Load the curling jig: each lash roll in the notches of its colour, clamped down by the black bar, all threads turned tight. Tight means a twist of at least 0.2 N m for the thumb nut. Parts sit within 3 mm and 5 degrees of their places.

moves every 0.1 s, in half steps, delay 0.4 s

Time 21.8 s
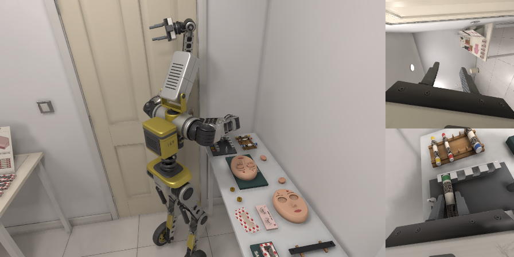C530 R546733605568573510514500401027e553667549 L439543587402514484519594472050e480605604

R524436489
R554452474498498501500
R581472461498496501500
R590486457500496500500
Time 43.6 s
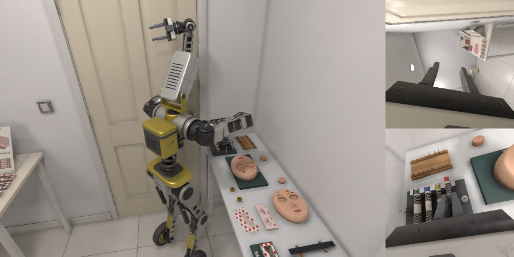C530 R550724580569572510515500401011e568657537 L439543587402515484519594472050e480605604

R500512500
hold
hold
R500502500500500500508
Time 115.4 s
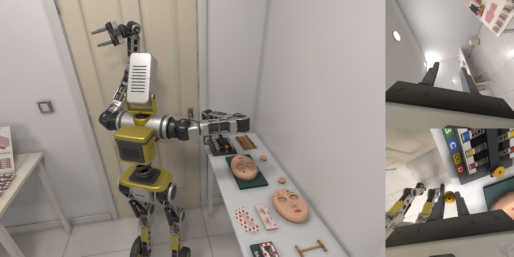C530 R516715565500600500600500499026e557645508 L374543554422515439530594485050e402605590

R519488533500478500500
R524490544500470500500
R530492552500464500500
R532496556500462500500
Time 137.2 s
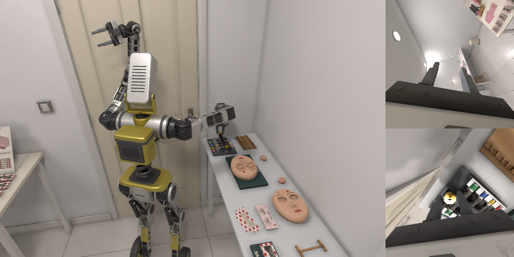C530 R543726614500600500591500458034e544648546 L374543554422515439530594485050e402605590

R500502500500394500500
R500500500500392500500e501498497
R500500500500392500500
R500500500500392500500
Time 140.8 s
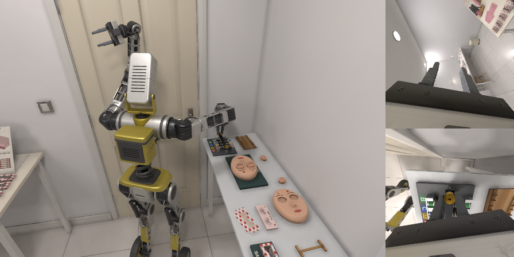C530 R543726614500600500597500523024e544649545 L374543553422515439530594485050e402605590

R500500500500606500500
R500500500499608498500e499492503
R500500500499608498500
R500500500500608500500
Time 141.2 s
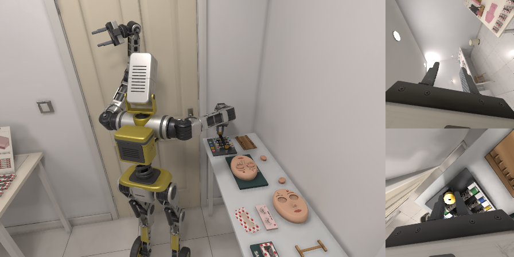C530 R543726614500600500590500456024e544649545 L374543553422515439530594485050e402605590

R500500500500608500500
R500500500500608500500e495490504
R500500500500606500500
R500500500500606500500
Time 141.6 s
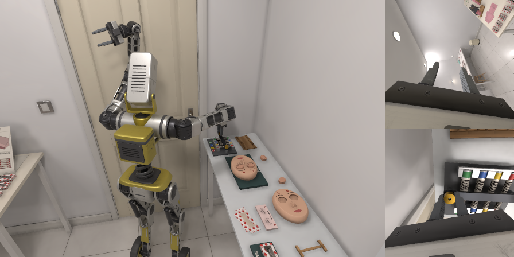C530 R543726614500600500533500405024e544648545 L374543554422515439530594485050e402605591

R500500500500608500500
R500500500500608500500
R500500500500600500500
R500500500500564500500
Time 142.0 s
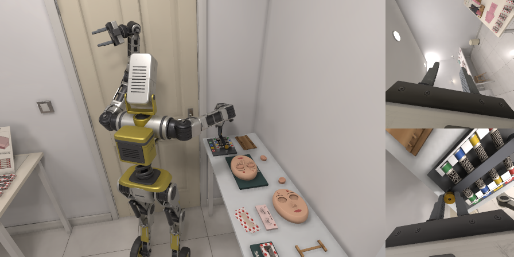C530 R543726614500600500448500415024e543646546 L374543554422514439530594484050e402605590

hold
R500500500500504500500
hold
R500500500500500500510
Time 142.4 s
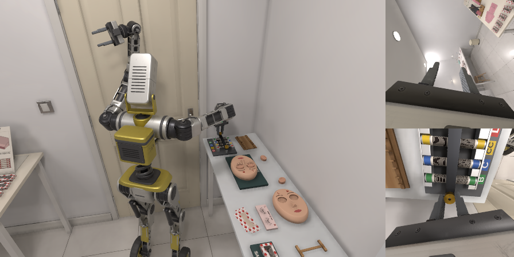C530 R543726614500600500406500465024e543646546 L374543554422515439530594484050e402605590

hold
hold
hold
R500500500500494500500
R500500500500456500500
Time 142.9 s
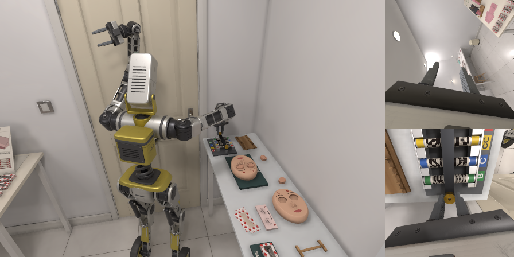C530 R543726614500600500406500467032e543646546 L374543554422515439530594485050e402605590

R500500500500416500500
R500500500500398500500
R500500500500394500500e500500500
R500500500500392500500
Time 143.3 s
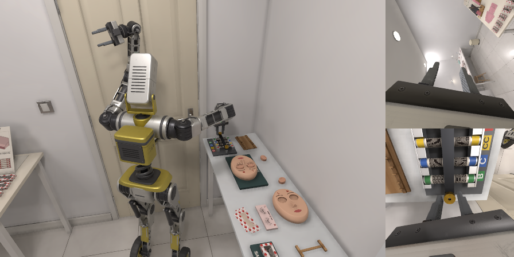C530 R543726614500600500406500465034e543646546 L374543554422515439530594485050e402605590

R500500500500392500500
R502502499500394500500
R500500500500394500500
R500500500500394500500
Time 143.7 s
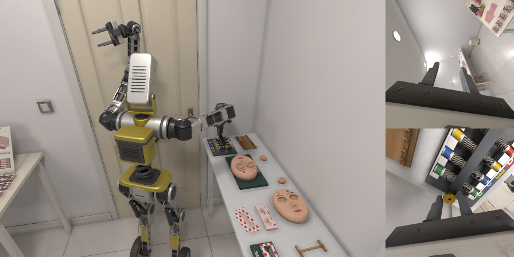C530 R543726614500600500458500409034e543646546 L374543554422515439530594485050e402605590

R500500500500392500500
R500500500500392500500
R500500500500394500500e501500502
R500500500500394500500
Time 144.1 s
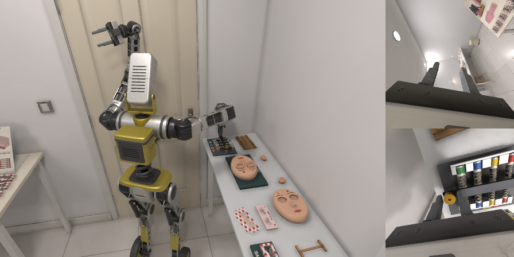C530 R543726614500600500534500406034e544648546 L374543554422515439530594485050e402605590

R500500500500392500500
R500500500500392500500
R500500500500394500500
R500500500500394500500
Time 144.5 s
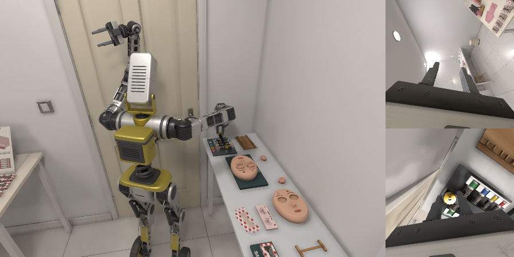C530 R543726614500600500586500449034e544649546 L374543554422515439530594485050e402605590

R500500500500392500500
R500500500500392500500e501498497
R500500500500394500500
R500500500500394500500
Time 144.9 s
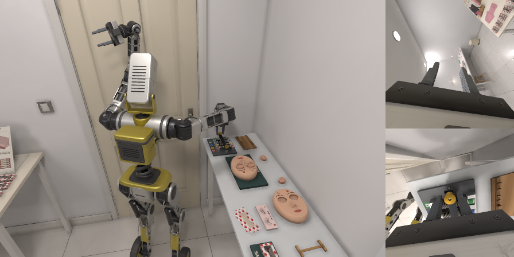C530 R543726614500600500597500525034e544650545 L374543554422515439530594485050e402605590

R500500500500394500500
R500500500498392501500
R500500500498392501500
R500500500500394500500
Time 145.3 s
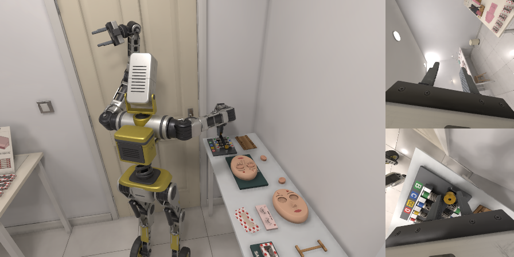C530 R543726614501600500543500590034e544650545 L374543554422515439530594484050e402605590

R500500500500394500500e500496500
R500500500500392500500
R500500500500400500500
R500500500500436500500
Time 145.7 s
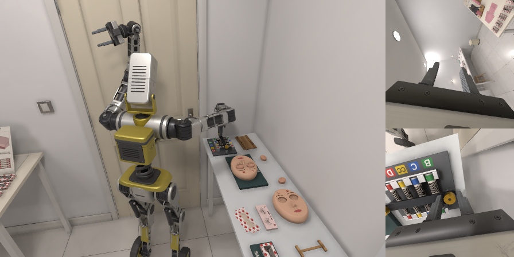C530 R543726614500600500466500594034e544651545 L374543554422515439530594485050e402605590

hold
hold
R500500500500500500492
hold
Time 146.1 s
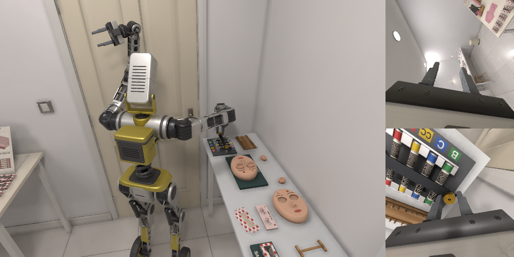C530 R543726614500600500412500547034e544651545 L374543554422515439530594485050e402605590

R500500500500500500492
hold
R500500500500500500492
hold
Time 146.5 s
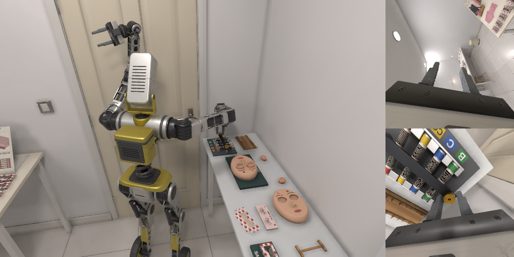C530 R543726614500600500410500543029e544651545 L374543554422515439530594485050e402605590

R500500500500508500500
R500500500500546500500
R500500500500586500500
R500500500500606500500
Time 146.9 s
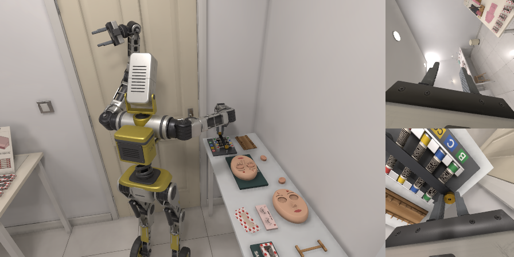C530 R543726614500600500410500543024e544651545 L374543554422515439530594485050e402605590

R500500500500612500500
R498500501500612500500e498490501
R498500501500612500500
R498500501500612500500
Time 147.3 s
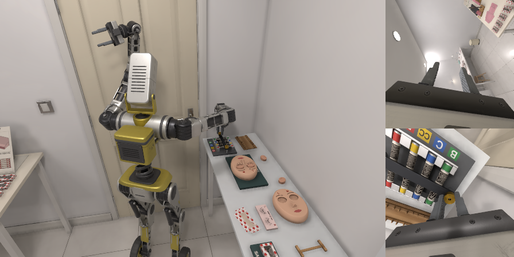C530 R543726614500600500435500576024e544651545 L374543554422515439530594485050e402605590

R498500501500610500500
R498500501500610500500
R498500501500612500500
R498500501500612500500
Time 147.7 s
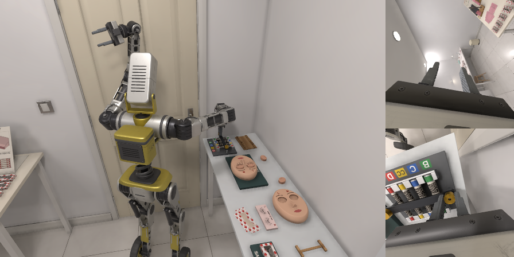C530 R543726614500600500501500600024e544650545 L374543553422515439530594485050e402605590

R498500501502612499500e501492502
R498500501502612499500
R498500501500610500500
R500500500500610500500
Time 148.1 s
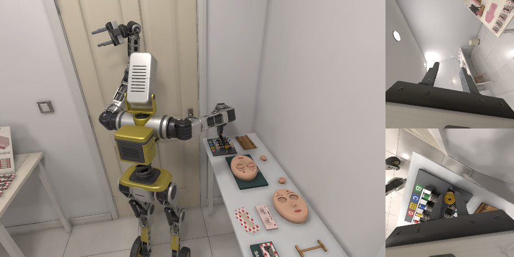C530 R543726614500600500580500560024e544650545 L375543553422515439530594485050e402605590

R500500500500612500500
R500500500500612500500
R500500500500612500500e499492503
R500500500500612500500
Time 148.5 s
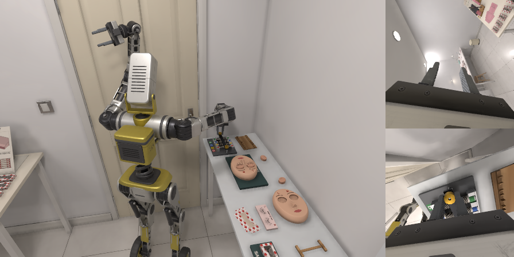C530 R543726614500600500599500483024e544649545 L374543554422515439530594485050e402605590

R500500500500610500500
R500500500500610500500
R500500500500612500500
R500500500500612500500e496492506
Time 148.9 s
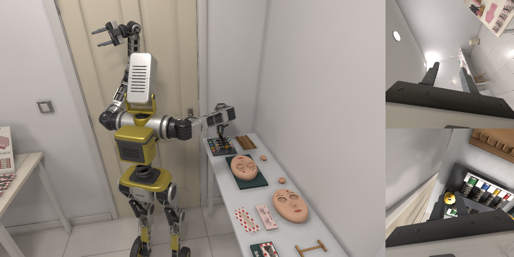C530 R543726614500600500555500416024e544648546 L374543554422515439530594485050e402605591

R500500500500608500500
R500500500500594500500
R500500500500578500500
R500500500500564500500
